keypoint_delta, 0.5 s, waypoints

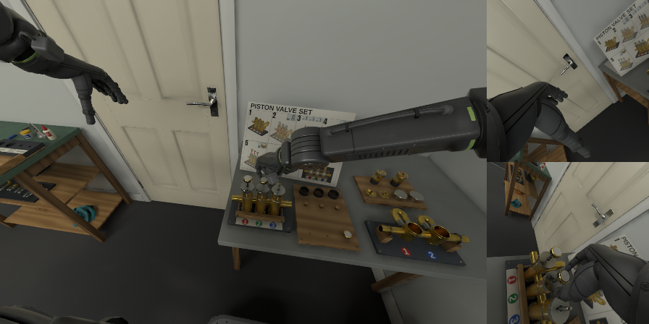R 64 383 332, 0 100 0, -54 0 84, 21, tips 12 16 105, 13 62 105, 5 37 62, -8 34 56, -17 33 50. L -303 175 361, 0 100 0, -15 0 -99, 81, tips 13 10 103, 18 -89 104, 3 -90 105, -11 -90 102, -24 -88 86. Base. Camera 561, 0 68 73, 100 0 0

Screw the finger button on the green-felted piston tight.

R499500500500501496496501504t500500500i500500500m500500500r500500499l500500500 L500500500
